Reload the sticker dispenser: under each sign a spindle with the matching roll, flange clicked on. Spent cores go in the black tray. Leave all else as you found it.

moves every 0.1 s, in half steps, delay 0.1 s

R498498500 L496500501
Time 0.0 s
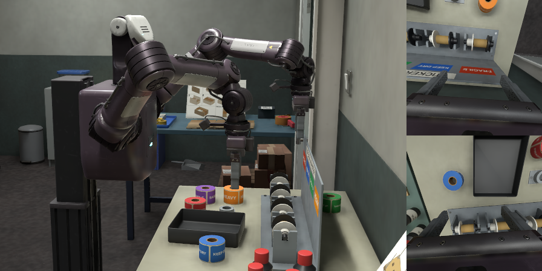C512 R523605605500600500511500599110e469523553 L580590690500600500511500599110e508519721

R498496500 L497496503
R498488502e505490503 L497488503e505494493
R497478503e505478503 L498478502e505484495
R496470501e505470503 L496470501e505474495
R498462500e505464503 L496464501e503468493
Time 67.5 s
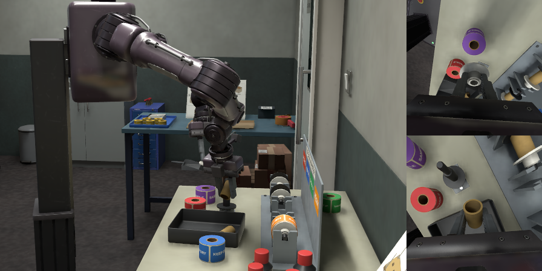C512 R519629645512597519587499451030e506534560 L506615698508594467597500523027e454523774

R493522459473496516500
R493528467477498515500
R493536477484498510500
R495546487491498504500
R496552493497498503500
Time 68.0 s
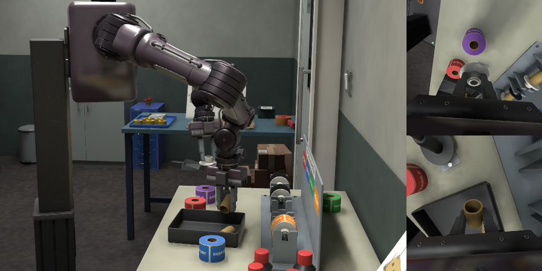C512 R518637636500600498588500453030e510536570 L506615698508594467597500523027e454523774

R497548497
R498540498e501514516
R500528500
R500516500500500498514
R498508500
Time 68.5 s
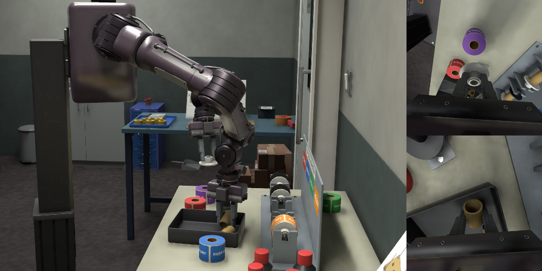C512 R518649636499600497589500454030e510540574 L506615698508594467597500523027e454524774

hold
R498498498
hold
hold
hold
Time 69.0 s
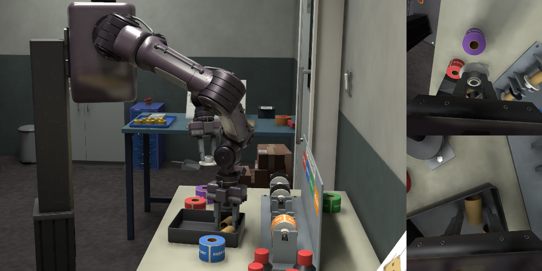C512 R518649636499600497589499454044e510541575 L506615698508594467597500523027e454524774

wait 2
R498490498
R498478498
R502458502502500500500
R509438502504498499540
R522424506509496494540
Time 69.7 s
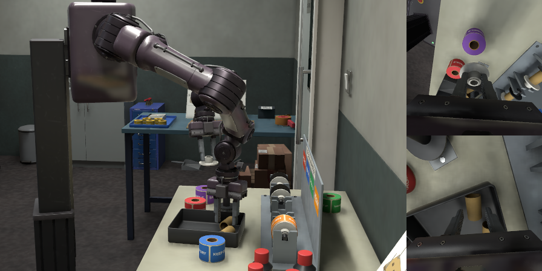C512 R518644636499600498589500454044e510539573 L506615698508594467597500523027e454524774

R535416511514492491540
R548410514518490488540
R557410516522488487540
R562410519524486487533
R562410521525486484500
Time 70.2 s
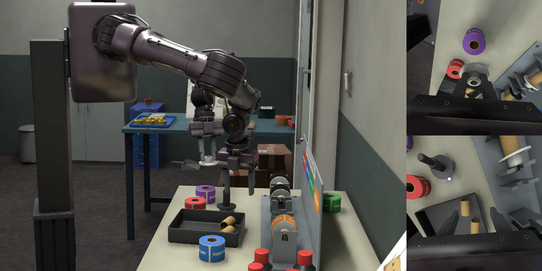C512 R529621639508599512592498461071e509528562 L505615698508594467597500523027e454524774

R562408519525486484500
R560410520525486484500
R555418519521488485500
R544430515518490488500e493478487
R531450512515494493500
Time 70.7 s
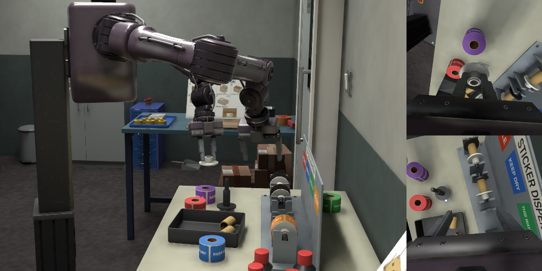C512 R546597645518592536596492472090e504520553 L505615698508594467597500523027e454524774

R518470506509496496500
R507486503503498497500
hold
hold
hold
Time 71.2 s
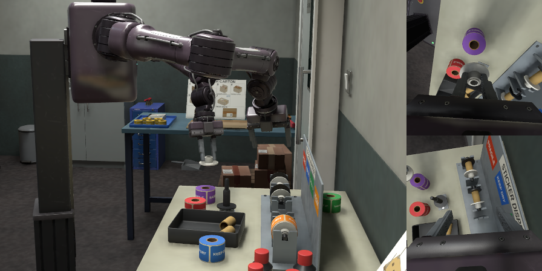C512 R552589647520588543596490475090e503517551 L506615698508594467597500523027e454524774

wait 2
B506500505
B515501514
R502500502 B526502522
B534503528
B539503533
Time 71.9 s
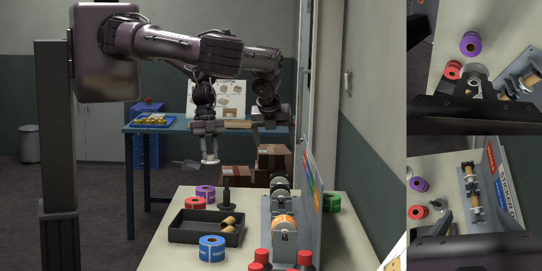C512 R556589653519588544597490479090e513518556 L508614703510594468596499527027e455524777

B539503534
B537503532
B531503527
B523502520
L491496498 B512501511
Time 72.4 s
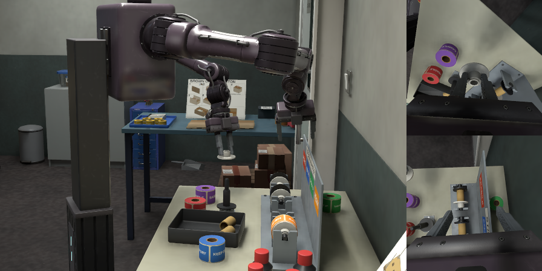C512 R576590678513588546599490491090e542517576 L522615722513594469592500539027e458524788

hold
hold
hold
hold
hold
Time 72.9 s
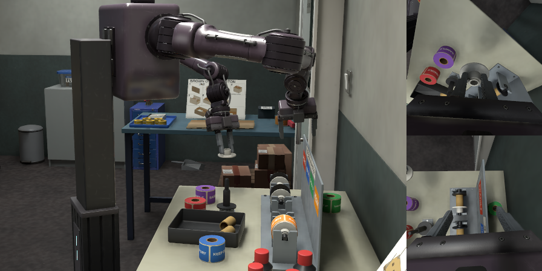C512 R577589681513588546599490492090e546517579 L522614724514594469592499540027e458523790

hold
hold
hold
hold
hold
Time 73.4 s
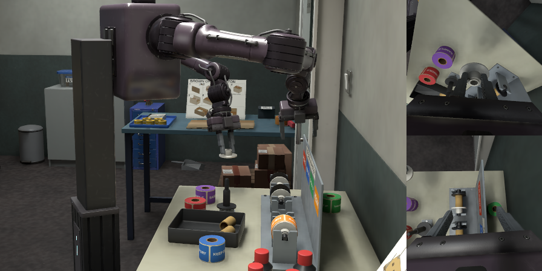C512 R578590682512588546599490492090e547517579 L523615725514594469592500540027e458524790

R508498500
R521496504502498500500
R541492508506498499500
R560490512507498496500
R576490512507496496500
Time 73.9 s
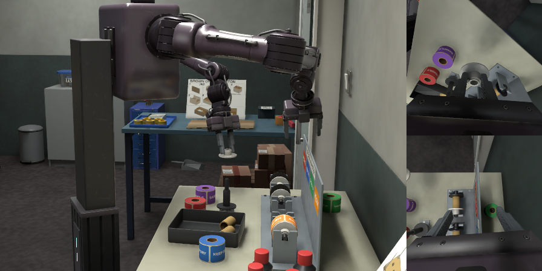C512 R583589683512587548599490493090e547518580 L523615724514594469592500540027e458524790

R586488512507496496500
R580498511507496496500
R563516509508496498500
R540538504504498501500
R520556500503500503500
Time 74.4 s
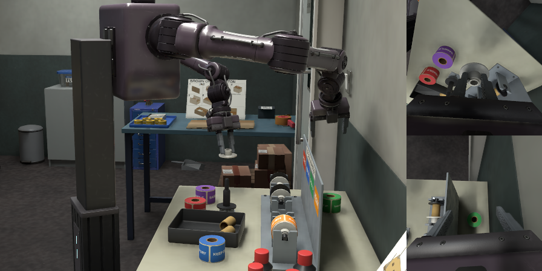C512 R604589686512583555599488496090e551519588 L523615724514594469592500540027e458524790

R505570495503500503500
R496578493501500506500
R494580493499500506500
R495580495501502506500
R495580495501500506500
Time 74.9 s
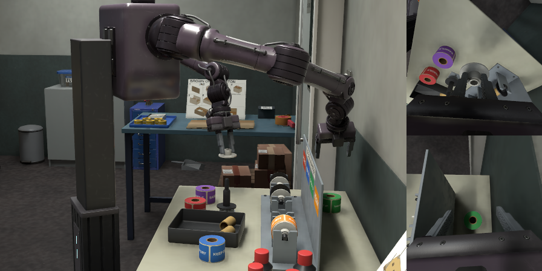C512 R607609685507583556600493497090e552526594 L523615724514594469592500540027e458524790

R494578493499500506500
R495568495501500506500
R497556497501500504500
R497536497
R495520497
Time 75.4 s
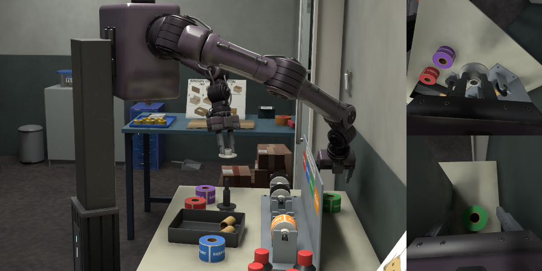C512 R606629684502583556600499497090e551535603 L523615724514594469592500540027e458524790

R495508497500502500500
hold
hold
hold
R498502500
R498510500
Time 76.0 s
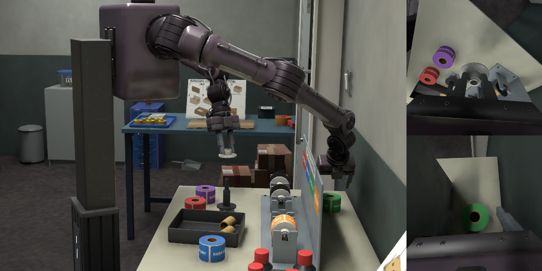C512 R606632684503583556600499496090e551537604 L523615724514594469592500540027e458524790

R498520498
R498528498
R498538498500498500500
R496544499
R496540499500500500500
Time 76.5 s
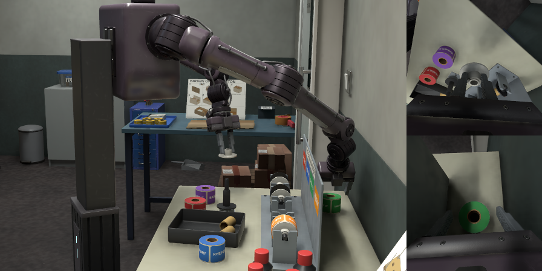C512 R606639684502583556600500497090e550540608 L523615724514594469592500540027e458524790

R496532499500500500460
R498522498500500500460
R498512498500502500460
hold
R496498499500500500500
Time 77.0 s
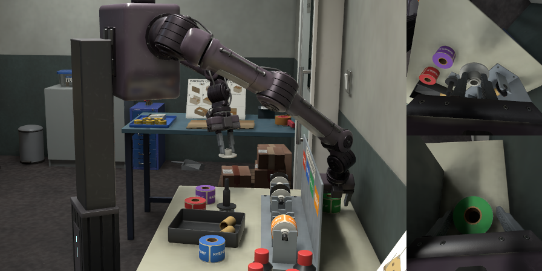C512 R606648684502583556600500496089e549545615 L523615724514594469592500540027e458524790

R496496499500500500460
R496496499500500500490
R496496499500500500490
R498496498500500500490
hold
hold
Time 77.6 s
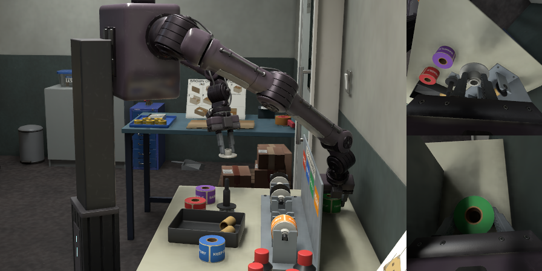C512 R606648684502583556600500496068e549545615 L523615724514594469592500540027e458524790

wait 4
R493496497
hold
hold
hold
R496488499
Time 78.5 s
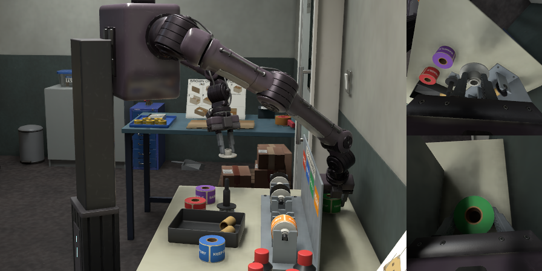C512 R606648684502583556600500496068e549545615 L523615724514594469592500540027e458524790

R496478499
R498464498
R498450498
R498434498500500498500
R496422501
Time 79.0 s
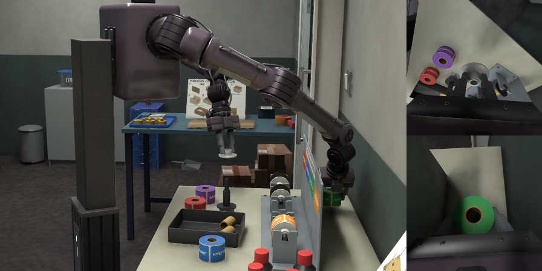C512 R606641684502583556600500496068e550541609 L523615724514594469592500540027e458524790

R497412503501498496500
R499406504501498494500
R499400504501500494500
R499396506500500492500
R499396506498500492500
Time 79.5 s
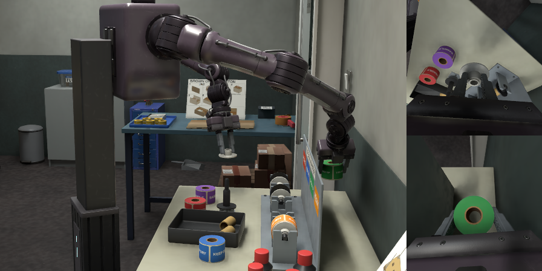C512 R606617685506583556600495496068e552530596 L523615724514594469592500540027e458524790

R498396509498500492500
R492404510501502494500
R480416512501504496500
R459436517500508498500
R438456524500512500500
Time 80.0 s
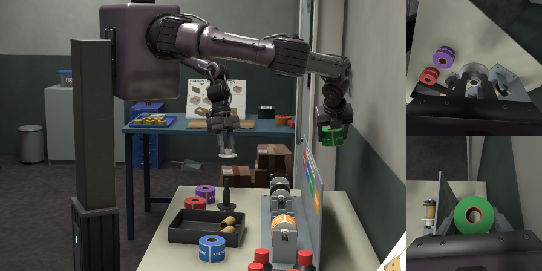C512 R605590687512582556599489495068e551520589 L523615724514594469592500540027e458524790

R420476530502514502500
R411488532503516505500
R415494531501516506500
R428496526501514504500
R450498517501510504500
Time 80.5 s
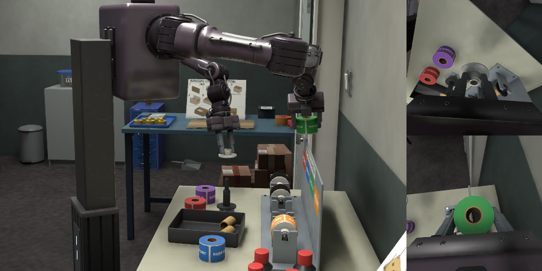C512 R584584695518582554598491481068e550520586 L523615724514594469592500540027e458524790

R469498509
R484498503500502502500
hold
hold
hold
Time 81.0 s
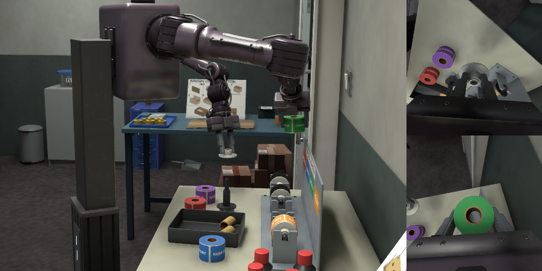C512 R577584698519582553597494476068e550521587 L523615724514594469592500540027e458524790

hold
hold
R500498500
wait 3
B496500496
B484499485
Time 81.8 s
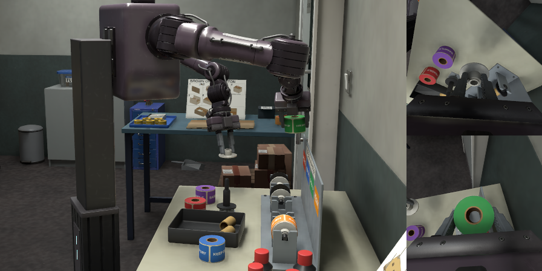C512 R577584698519582553597494476068e550521587 L523615724514594469592500540027e458524790

B467499470
B455499459
B451499456
R490494492502500498500 B455498460
R502502502 B467498470
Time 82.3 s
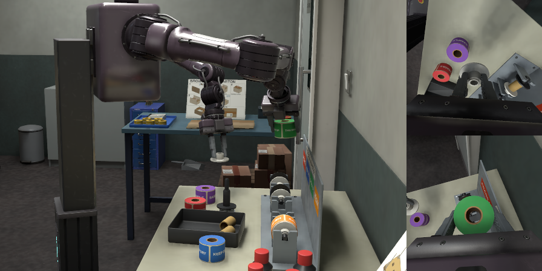C512 R564584674525582551593493465068e524521567 L513614707511594468596499529027e456523781

B484500484
hold
hold
hold
hold
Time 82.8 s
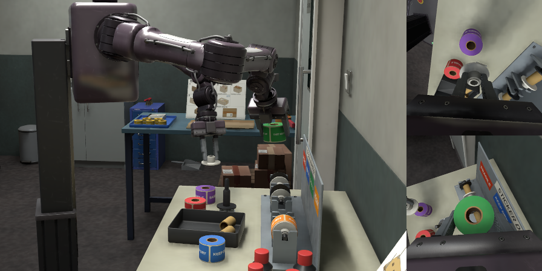C512 R557585664528582549591493459068e511521560 L508615700508594467597500524027e456524775

hold
hold
hold
hold
hold
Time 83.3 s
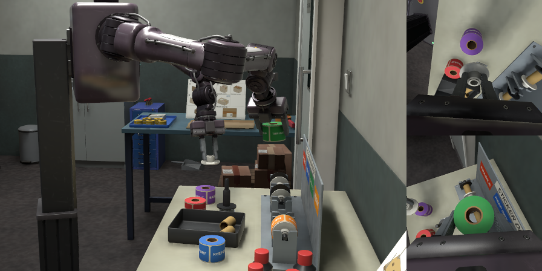C512 R556584663528582550591493459068e511521559 L507614699509594467597499524027e456524775

R493504504500502500500
R476510503
R459522507500506502500
R446534514503508503500
R433546521503510503500
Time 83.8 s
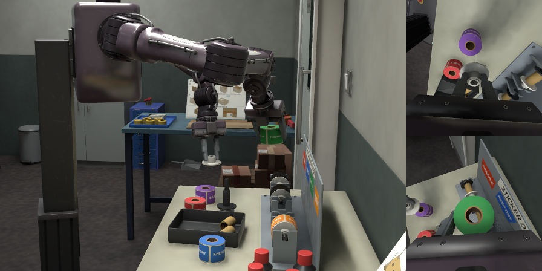C512 R553587665529582549590494457068e511522559 L508615699508594467597500524027e456524775

R424554525501512504500
R420556526503512503500
R421556523503512503500
R427556522501512504500
R436554518501510504500
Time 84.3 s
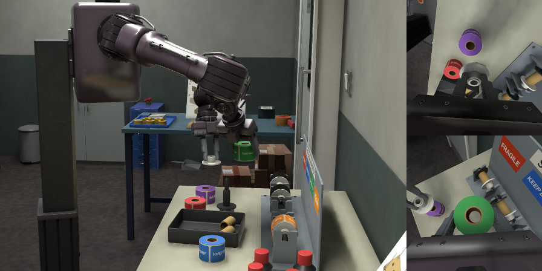C512 R533602671531582547585498447068e510532563 L508615700508594467597500524027e456524775

R452548513502506502500
R471538506502504500500
R486526501500502500500
R494514499
R498506498
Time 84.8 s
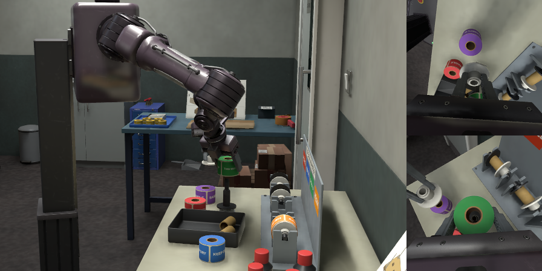C512 R522614674533583546582500442068e509540566 L508615700508594467597500524027e456524775

hold
hold
hold
R498500498
R496504499
R496514499
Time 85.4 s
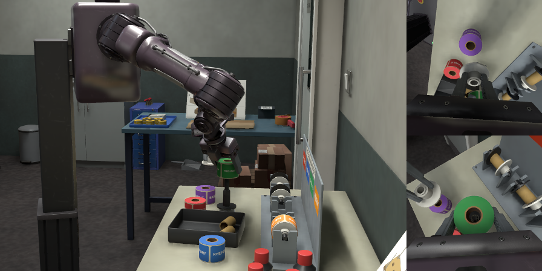C512 R522616674533583546582500442068e509541566 L508615700508594467597500524027e456524775

R496524499
R493532497
R495536497
R498534498e502506508
R498534498
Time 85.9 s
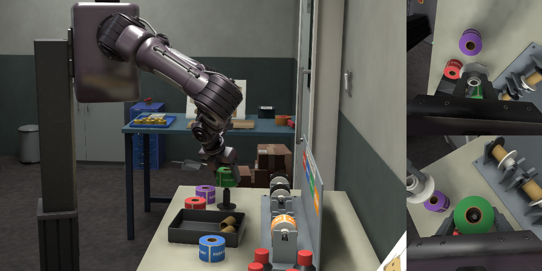C512 R521624674532583546582500442068e508543567 L508615700508594467597500524027e456524775

R498534498
R496536499
R498538498
R500538498
R497532497
